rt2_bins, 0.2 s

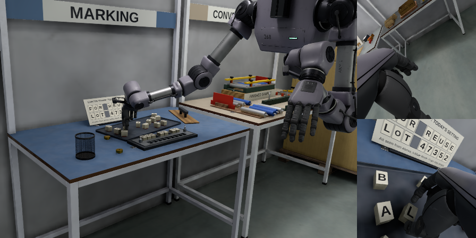R 453 -577 37, 0 0 -100, -31 -95 0, 20, tips 15 22 124, 23 71 125, 5 44 74, -11 40 66, -27 38 59. L 380 330 260, 1 0 -100, -91 -42 -1, 96, tips 15 12 123, 26 -105 124, 5 -106 125, -16 -106 122, -40 -102 103. Base. Camera 1109 854 501, -54 -80 -26, -83 55 5

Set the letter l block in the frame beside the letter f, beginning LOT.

0 128 128 126 128 128 128 219 128 131 128 127 125 128 128 128 128 128 128 128 128 128 128 128 128 128 128 128 128 0 128 128 128 128 128 128 128 128 128 128 128 128 128 128 128 128 128 128
